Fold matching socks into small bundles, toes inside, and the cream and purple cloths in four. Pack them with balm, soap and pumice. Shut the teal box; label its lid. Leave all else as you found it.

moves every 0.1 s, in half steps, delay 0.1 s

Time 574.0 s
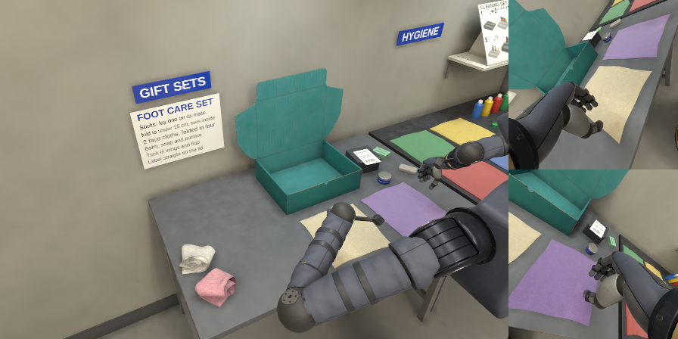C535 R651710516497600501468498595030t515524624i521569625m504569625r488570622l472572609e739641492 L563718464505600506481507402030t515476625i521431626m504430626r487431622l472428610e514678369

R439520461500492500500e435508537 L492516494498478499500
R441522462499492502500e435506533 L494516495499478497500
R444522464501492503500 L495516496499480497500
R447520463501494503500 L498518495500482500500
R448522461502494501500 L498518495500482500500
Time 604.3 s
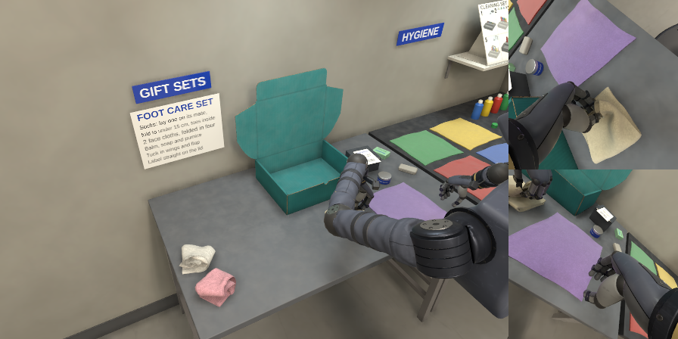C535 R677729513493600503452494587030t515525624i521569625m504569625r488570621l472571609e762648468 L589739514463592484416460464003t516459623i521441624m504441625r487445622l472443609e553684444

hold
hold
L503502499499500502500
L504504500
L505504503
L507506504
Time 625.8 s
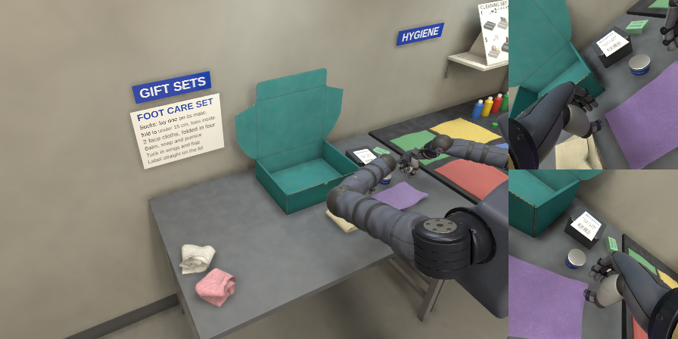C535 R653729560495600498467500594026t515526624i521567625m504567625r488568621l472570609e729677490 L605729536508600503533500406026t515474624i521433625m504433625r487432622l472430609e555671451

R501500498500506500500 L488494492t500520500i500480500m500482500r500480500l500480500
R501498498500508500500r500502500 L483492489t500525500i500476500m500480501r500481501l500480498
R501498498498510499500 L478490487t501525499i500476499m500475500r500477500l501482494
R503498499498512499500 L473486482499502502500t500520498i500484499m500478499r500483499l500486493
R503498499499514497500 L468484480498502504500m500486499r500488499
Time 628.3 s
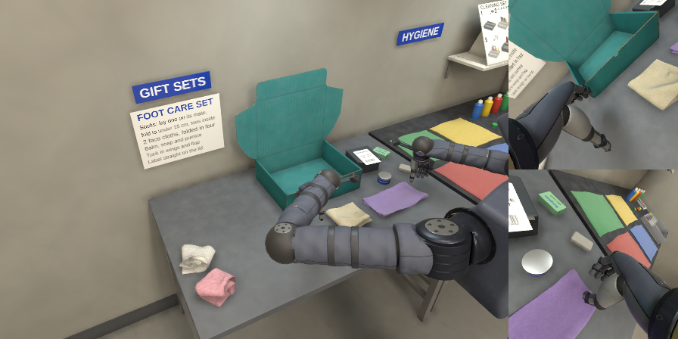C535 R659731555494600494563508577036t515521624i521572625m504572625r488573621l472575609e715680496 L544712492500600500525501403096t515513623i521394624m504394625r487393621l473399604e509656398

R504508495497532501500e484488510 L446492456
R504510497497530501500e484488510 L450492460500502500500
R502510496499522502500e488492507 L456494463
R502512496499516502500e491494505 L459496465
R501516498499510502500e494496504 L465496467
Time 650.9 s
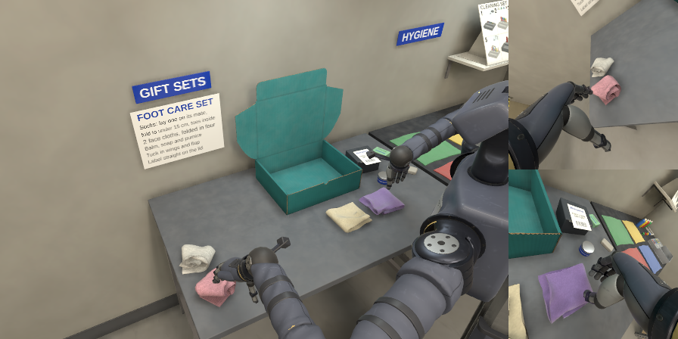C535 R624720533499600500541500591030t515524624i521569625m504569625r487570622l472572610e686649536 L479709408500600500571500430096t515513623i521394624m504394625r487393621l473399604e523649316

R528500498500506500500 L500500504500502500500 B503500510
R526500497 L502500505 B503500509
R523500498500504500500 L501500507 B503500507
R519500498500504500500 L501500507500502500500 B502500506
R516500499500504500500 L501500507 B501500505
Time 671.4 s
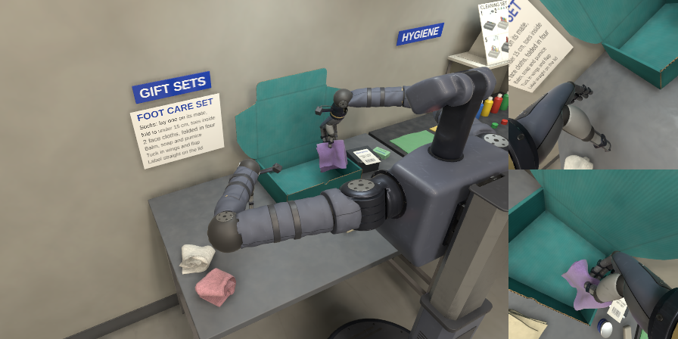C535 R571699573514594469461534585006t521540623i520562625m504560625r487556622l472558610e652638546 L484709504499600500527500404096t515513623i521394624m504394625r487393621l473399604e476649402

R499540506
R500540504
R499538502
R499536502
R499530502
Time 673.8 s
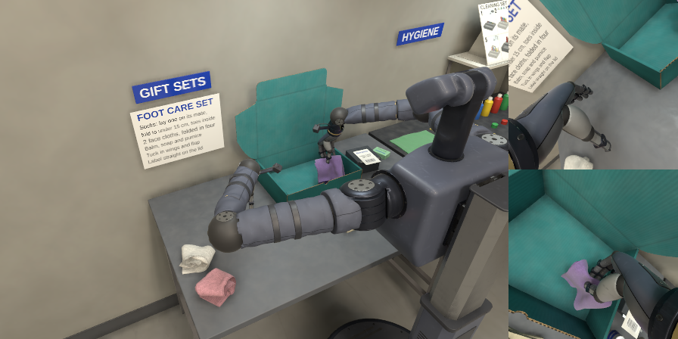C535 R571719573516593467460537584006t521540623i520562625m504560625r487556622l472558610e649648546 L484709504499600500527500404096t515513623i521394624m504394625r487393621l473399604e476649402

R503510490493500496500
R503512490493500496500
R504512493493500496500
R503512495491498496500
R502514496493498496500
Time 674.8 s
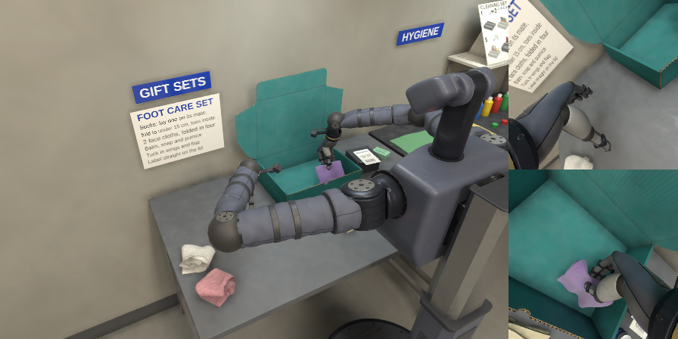C535 R571726572520589458462546580006t521540623i520561625m504560625r487556622l472558610e645653545 L484709504499600500527500404096t515513623i521394624m504394625r487393621l473399604e476649402

R496514513
R494514513504500502500
R493514510505500503500
R497514510505500503500
R497514510505500503500
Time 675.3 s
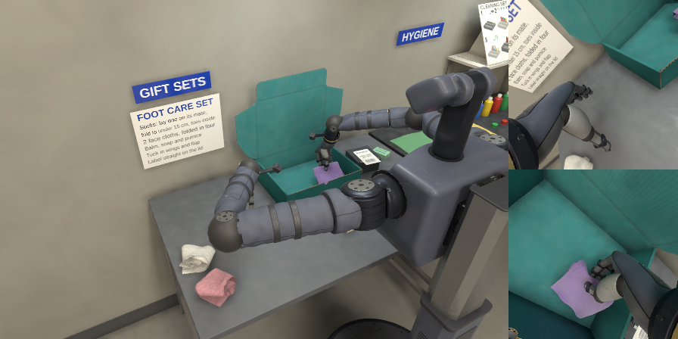C535 R569730575518591462461542582006t521540623i520561625m504560625r487556622l472558610e643655544 L484709504499600500527500404096t515513623i521394624m504394625r487393621l473399604e476649402

R496514509505500503500
R496514509505500503500
R496514509505500503500
R496514509505500503500
R496514509505500503500
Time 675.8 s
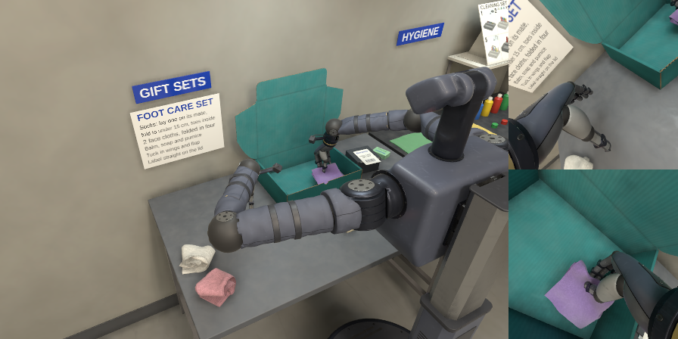C535 R568734578516593466460537584006t521540623i520562625m504560625r487556622l472558610e642657544 L484709504499600500527500404096t515513623i521394624m504394625r487393621l473399604e476649402

R496514507507500504500
R497514505507500504500
R499514506507500504500
R497514505508500506500
R498512504509500504500i500489497
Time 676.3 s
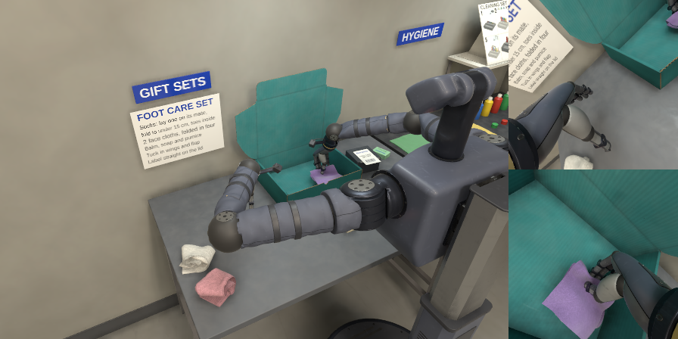C535 R567738580513595472459531586006t521540622i520562625m504560625r487556622l472558610e642659543 L484709504499600500527500404096t515513623i521394624m504394625r487393621l473399604e476649402

R498512504507500504500
R498510504507500504500r500499500
R500510504507500504500t497514495m500495498
R501508503505500503500
R499508502504500502500
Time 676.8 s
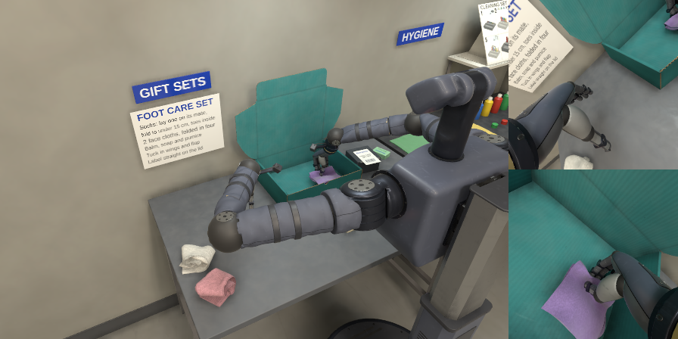C535 R566741582510597479458523588006t521540622i521562626m504560625r487556622l472558610e643660543 L484709504499600500527500404096t515513623i521394624m504394625r487393621l473399604e476649402

R499506502i500488496l500499500
R499504502502500501500r500499500
hold
hold
hold
R500496500
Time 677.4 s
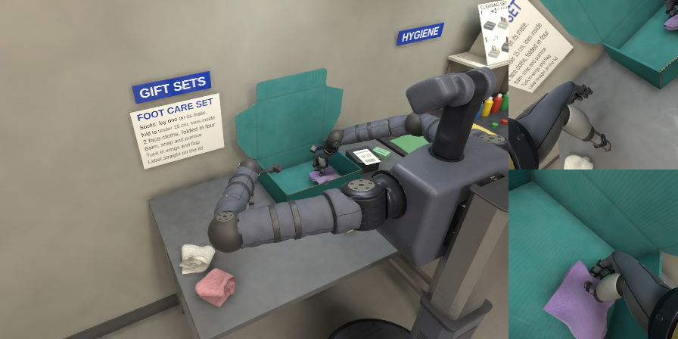C535 R566742582509598481458521588006t521541623i521562626m504560625r487555622l472557610e644661543 L484709504499600500527500404096t515513623i521394624m504394625r487393621l473399604e476649402

R500490500496500498500
R501484503493500496500
R501478503491500496500
R500472500489500495500t497514494
R498466499487500494500
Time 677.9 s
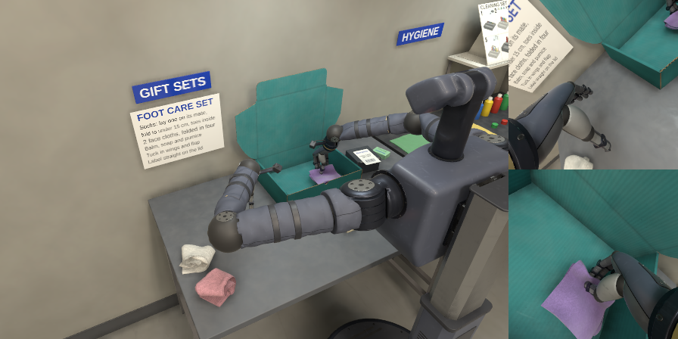C535 R566738582511596475459528587006t521540623i521562626m504560625r487555622l472557610e643659543 L484709504499600500527500404096t515513623i521394624m504394625r487393621l473399604e476649402

R497464501487500494500
R499468502487500494500
R502468501487500494500
R501468498486498493500
R502468496486498493500
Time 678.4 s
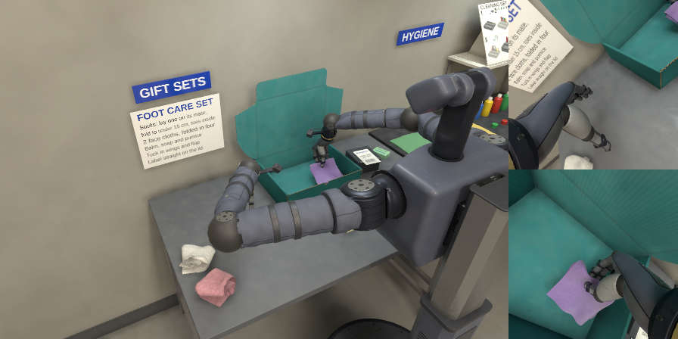C535 R567729582517591463461540583006t521540623i521561625m504560625r487555622l472557610e639656543 L484709504499600500527500404096t515513623i521394624m504394625r487393621l473399604e476649402

R504468493486500493500
R504468487486500493500
R507468486486500493500
R509472487486500493500
R508476484484500492500t497516494
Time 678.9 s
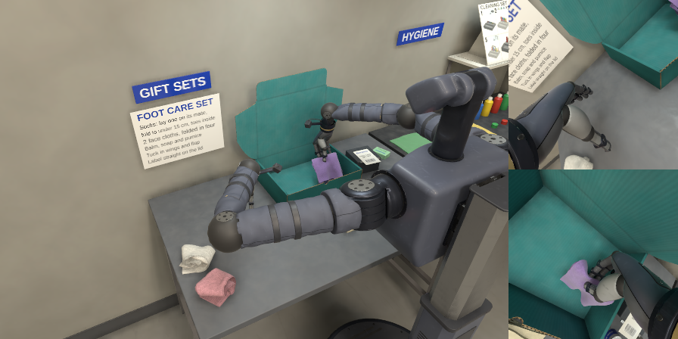C535 R568720578523584451464554576006t521539623i521561625m504559625r487555622l472557610e635652542 L484709504499600500527500404096t515513623i521394624m504394625r487393621l473399604e476649402

R506480483484500492500
R506484483486500493500
R507486486487500494500m501495498
R506490487487500494500
R505494489491498496500
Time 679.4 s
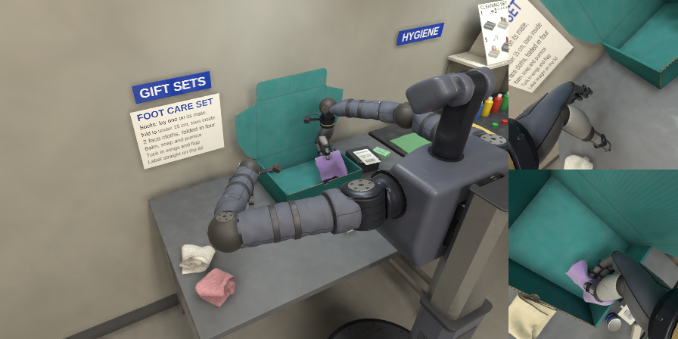C535 R570715574528575440468566568006t521539624i521561625m504559625r487555622l472557610e631651541 L484709504499600500527500404096t515513623i521394624m504394625r487393621l473399604e476649402

R504496493495500497500
R502498496496500498500
hold
hold
hold
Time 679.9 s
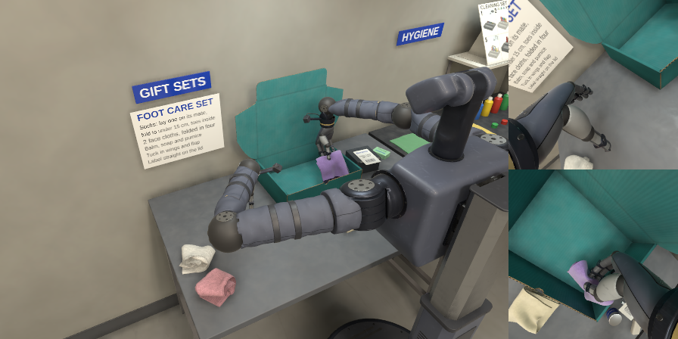C535 R571714572530572437469569565006t521539624i521560625m504559625r487555622l472557610e629651541 L484709504499600500527500404096t515513623i521394624m504394625r487393621l473399604e476649402

hold
hold
hold
hold
hold
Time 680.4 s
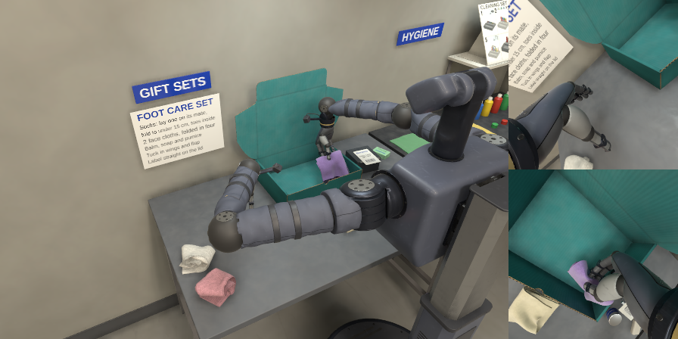C535 R571714572530572438469569565006t521539624i521560625m504559625r487555622l472557610e629651541 L484709504499600500527500404096t515513623i521394624m504394625r487393621l473399604e476649402

hold
R502502501
R502506501502500501500
R502512501
R501516503502500501500
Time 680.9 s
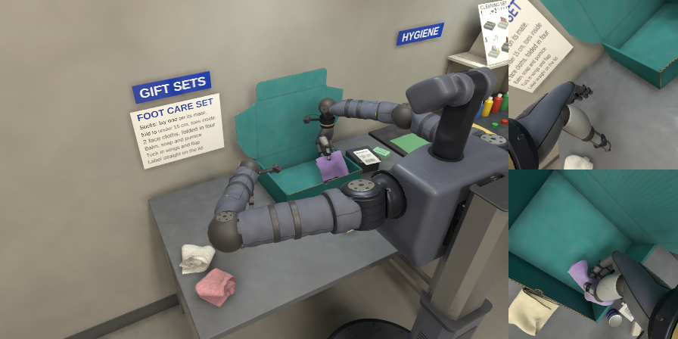C535 R571715572530573438469569566006t521539624i521560625m504559625r487555622l472557610e630651541 L484709504499600500527500404096t515513623i521394624m504394625r487393621l473399604e476649402

R499518506504500502500
R498520508505500503500
R497520512507500504500
R495516515509500504500
R491514518509500504500
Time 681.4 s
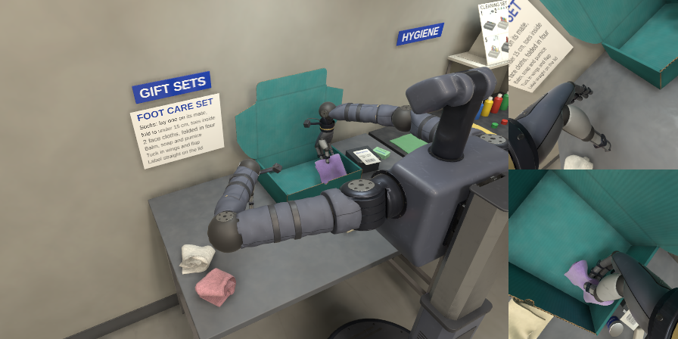C535 R570721575528576442467565569006t521539624i521561625m504559625r487555622l472557610e630654541 L484709504499600500527500404096t515513623i521394624m504394625r487393621l473399604e476649402

R490516520509500504500
R492518521511500505500
R493518519511500505500l500499500
R494518517511500505500i499489496
R494518517513500506500
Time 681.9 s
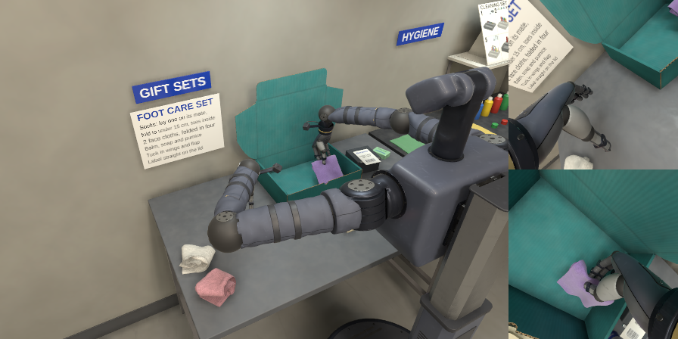C535 R567726581524583449464556574006t521539623i521561625m504559625r487555622l472557610e628656540 L484709504499600500527500404096t515513623i521394624m504394625r487393621l473399604e476649402

R494518517513500506500
R494518517511500505500
R494518517513500506500
R493518514513500506500
R496518513513500506500
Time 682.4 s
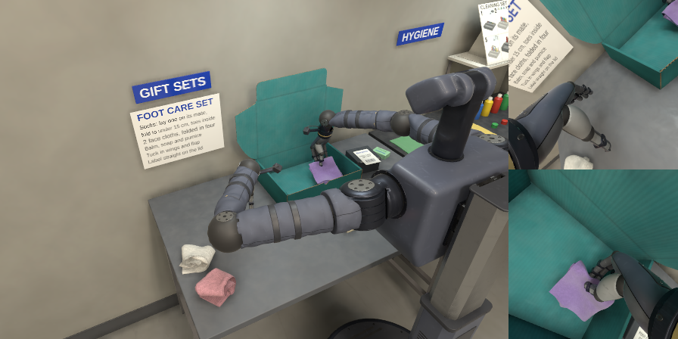C535 R566731586520589459461545580005t520540623i520562625m504559625r487555622l472556609e629658540 L484709504499600500527500404096t515513623i521394624m504394625r487393621l473399604e476649402

R496518513513500506500
R496518513513500506500
R496518513513500506500
R497516512513500506500
R496516509513500506500
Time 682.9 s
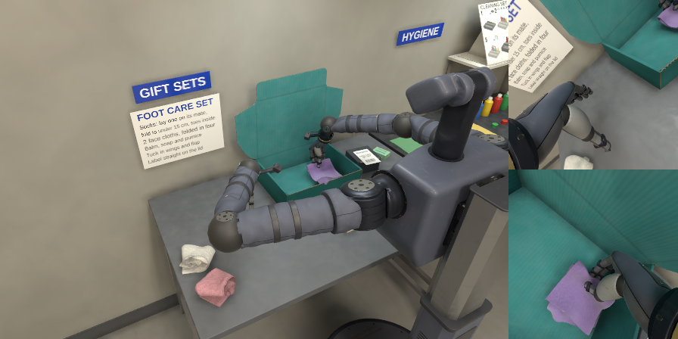C535 R564736590515594470459534585005t520541623i520562625m504560625r487555622l472556609e631660540 L484709504499600500527500404096t515513623i521394624m504394625r487393621l473399604e476649402

R496514507511500505500
R497510505507500504500
R497506505505500503500
R498504504505500503500i500487496
hold
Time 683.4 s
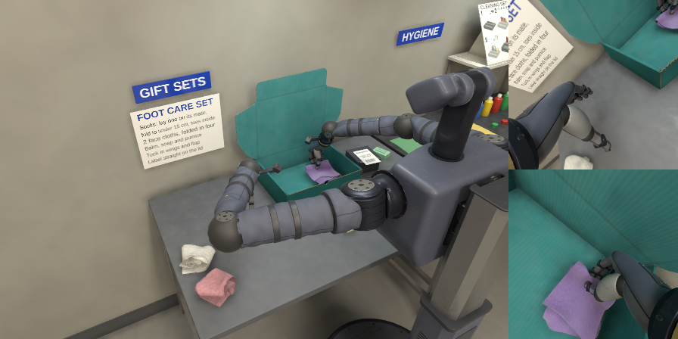C535 R563739592511597477458525587005t520541623i520562626m504560625r487555622l472556609e633662540 L484709504499600500527500404096t515513623i521394624m504394625r487393621l473399604e476649402

R502500501
hold
hold
R501502503502500501500
R499504506
R498506508504500500500
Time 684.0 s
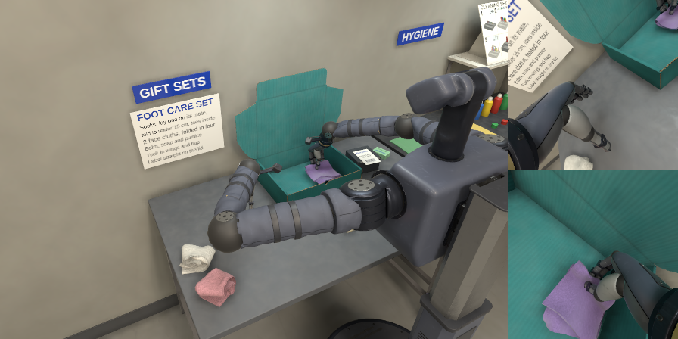C535 R563740592510597478458524588005t520541623i520562626m504560625r487555622l472556609e634662541 L484709504499600500527500404096t515513623i521394624m504394625r487393621l473399604e476649402

R498506508506500501500
R498506508505500503500
R500506509505502503500
R499506511505500503500
R500506509505500503500
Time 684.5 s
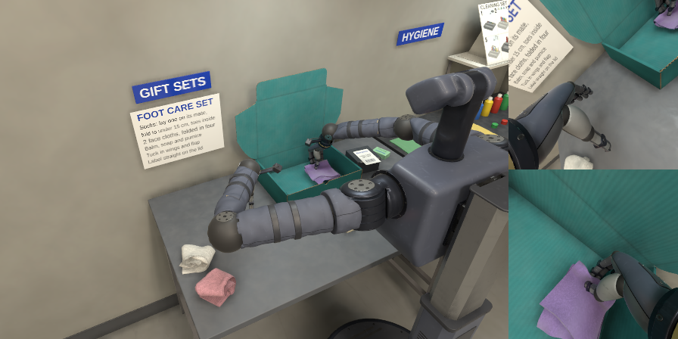C535 R563741595509598483458519589005t520541623i520563626m504560626r487555622l472556609e633663540 L484709504499600500527500404096t515513623i521394624m504394625r487393621l473399604e476649402

R499506506505500503500
R500504504
R500502504502500501500
hold
R500502500
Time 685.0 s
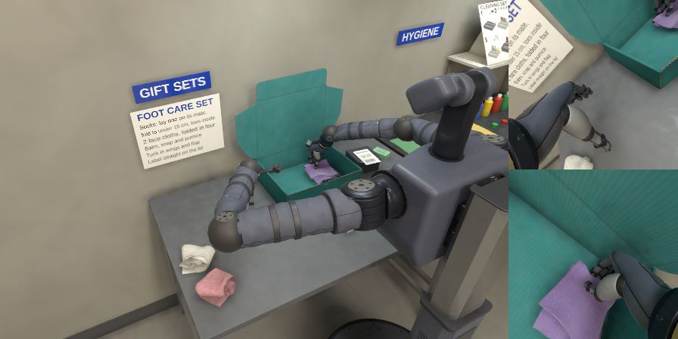C535 R562742597507599486458516589005t520541623i520563626m504560626r487555622l472556609e633664540 L484709504499600500527500404096t515513623i521394624m504394625r487393621l473399604e476649402

hold
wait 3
R499502502
Rt497512495i500488496l500501500
Rt496503499i500492498m500496499r500503500l500503500
Rt495493501i500497499m500500499r500507500l500506500
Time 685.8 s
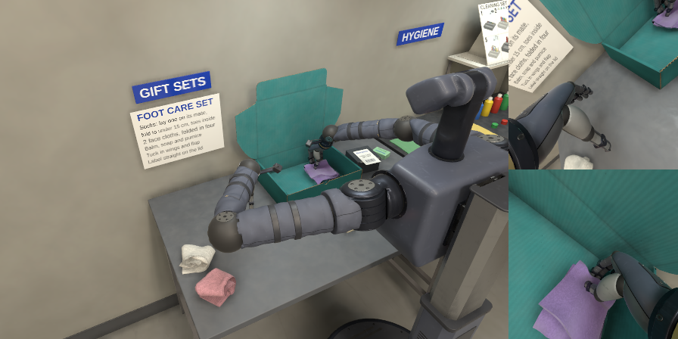C535 R562742597507599486458516589006t520541623i521563626m504560626r487555622l472556609e633664540 L484709504499600500527500404096t515513623i521394624m504394625r487393621l473399604e476649402

R499502502m500499499r500505500
Rt494488501i500502499m500504499r500507500l500507500
Rt495492501i501501499m500502500r500502500l500503500
R501500503t495488501i501506500m500508500r500506500l500507500
Rt497493501i500502500m500502500r500502500l500503500
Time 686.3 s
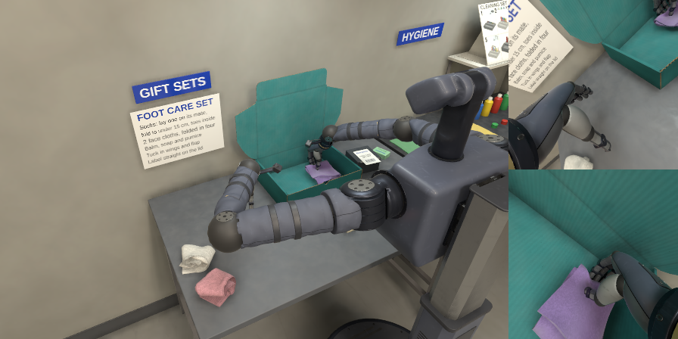C535 R562743597507599486458516589019t515530624i521563625m504563625r487563622l472565610e632664540 L484709504499600500527500404096t515513623i521394624m504394625r487393621l473399604e476649402

Rt498489500i500505500m500505500r500506500l500506500
hold
R500500500t500493499
Rt501497499
Rt502500500
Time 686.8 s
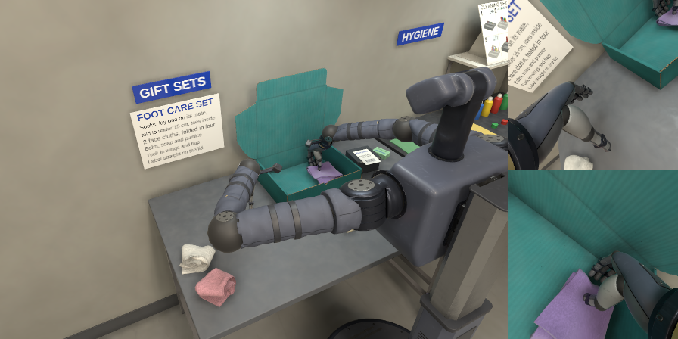C535 R562743598507599486458516589036t513518624i521569625m504569625r487569622l472571610e632664539 L484709504499600500527500404096t515513623i521394624m504394625r487393621l473399604e476649402

Rt502502500
Rt502503501
Rt502504501
Rt501500500i500501500m500501500r500501500l500502500
R500496500t501505500i500498500m500498500r500494500l500494500
R500488500t500502500i500502500m500502500r500502500l500502500
R500478500499500502500r500503500
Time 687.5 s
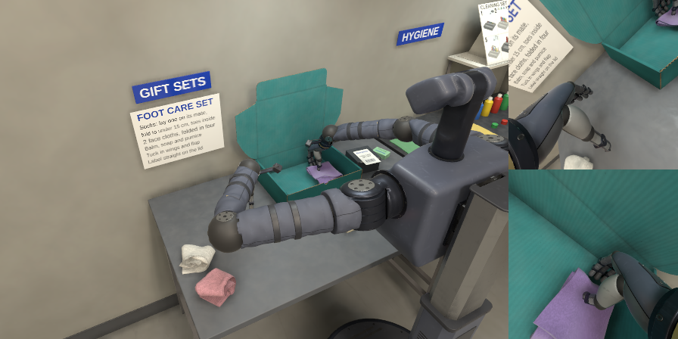C535 R562742597507599486458516589034t515521624i521569625m504569625r487569622l472571610e632664540 L484709504499600500527500404096t515513623i521394624m504394625r487393621l473399604e476649402

R501472498i500502500m500502500
R502470496t500499500i500502500m500502500r500503500l500503500
R501470494i500501500m500501500r500501500l500501500
R503472490t500498500i500502500m500502500r500502500l500502500
R503472488t500499500i499500500m500501500r500500499l501500500e515474510
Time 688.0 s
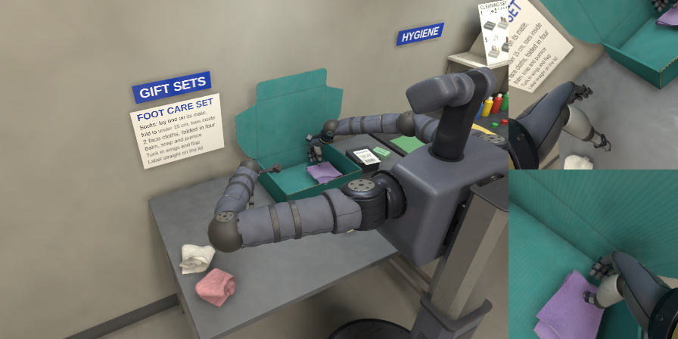C535 R562735597506599486458515589035t515522625i521572625m504572625r487572622l472574610e636659542 L484709504499600500527500404096t515513623i521394624m504394625r487393621l473399604e476649402

R503474488t500498500i500501500m500501500r500501500l500502500e513476509
R503480488e513484506
R504488493e507490504
hold
hold
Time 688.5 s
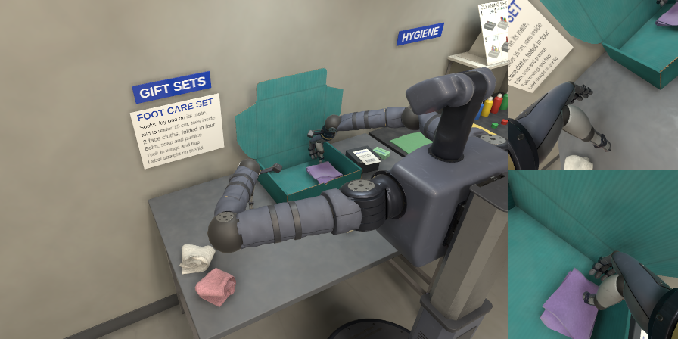C535 R563729594506599486458515589038t515520625i521573625m504573625r487573622l472576610e640654544 L484709504499600500527500404096t515513623i521394624m504394625r487393621l473399604e476650402

hold
R499498497r500501500
R501490494
R503480490i500501500m500501500
R503470484
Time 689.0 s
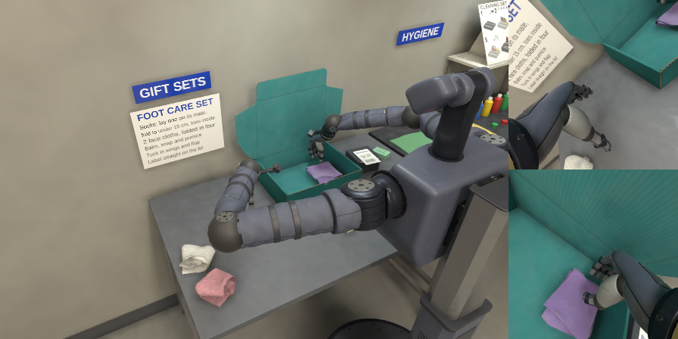C535 R563728593506599486458516589038t515520625i521573625m504573625r487574622l472576610e640653544 L484709504499600500527500404096t515513623i521394624m504394625r487393621l473399604e476649402

R506462478t500499500i500502500m500502500r500501500l500501500
R507456472m500501500
R507456463t500498500m500501500r500501500l500502500
R509460455
R511468450i500501500m500501500r501501500
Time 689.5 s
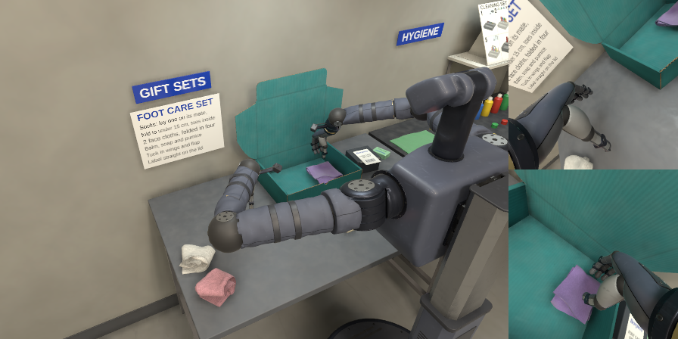C535 R564718586506599486458515589041t515519624i521575625m504575625r487575622l472577610e646646545 L484709504499600500527500404096t515513623i521394624m504394625r487393621l473399604e476649402

R511478441
R512484435t501499500m500501500r500501500
R515488432
R515490427498502499500t500499500i500501500m500501500r500501500l500501500
R516492426t500499500
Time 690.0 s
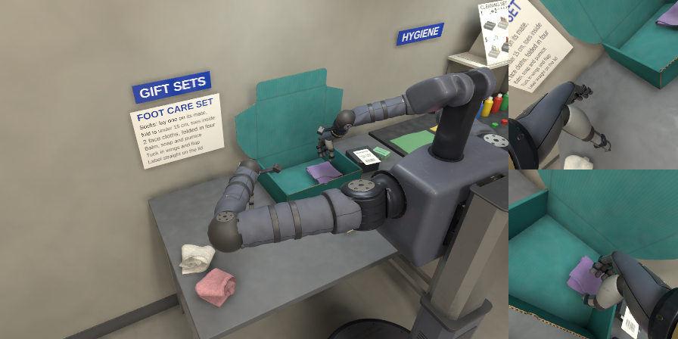C535 R568711568506599486458515589043t515518624i521576625m504576626r487576622l472578610e654640546 L484709504499600500527500404096t515513623i521394624m504394625r487393621l473399604e476649402

R516494426
R516500426
R516504426
R517506424
R517510424e494496499
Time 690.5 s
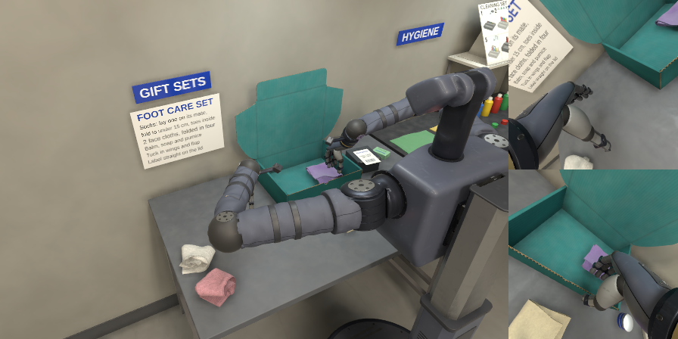C535 R573711547506599486459515590045t515517624i521577625m504577626r488577622l472579610e657638546 L484709504499600500527500404096t515513623i521394624m504394625r487393621l473399604e476649402

R517516428
R515520434
R514526444
R511534454
R509552464
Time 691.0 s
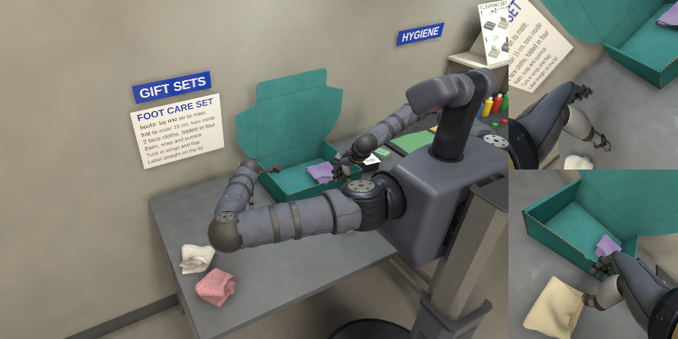C535 R577717529506599486459515590045t515517624i521577625m504577626r488577622l472579610e655640546 L484709504499600500527500404096t515513623i521394624m504394625r487393621l473399604e476650402

R508568470
R505568480
R503560490
R502552496
R501542498
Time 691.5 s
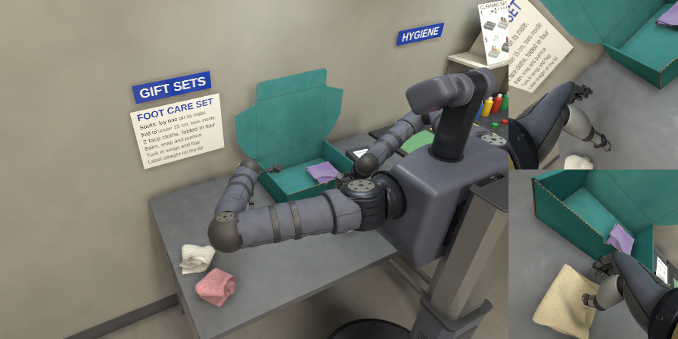C535 R578733523506599486459516590045t515517624i521577625m504577626r488577622l472579610e651651546 L484709504499600500527500404096t515513623i521394624m504394625r487393621l473399604e476650402

R500532500
R500522500
R500512500
hold
hold
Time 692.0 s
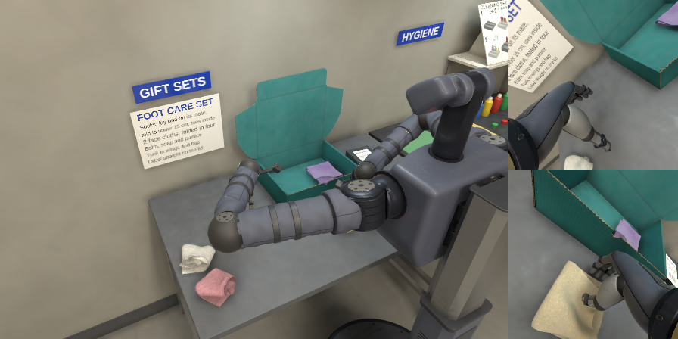C535 R578740523506599486459516590045t515517624i521577625m504577626r488577622l472579610e650656545 L484709504499600500527500404096t515513623i521394624m504394625r487393621l473399604e476650402

hold
R500504500
R500510500501502498500
R499512502
R499514502
R501514503
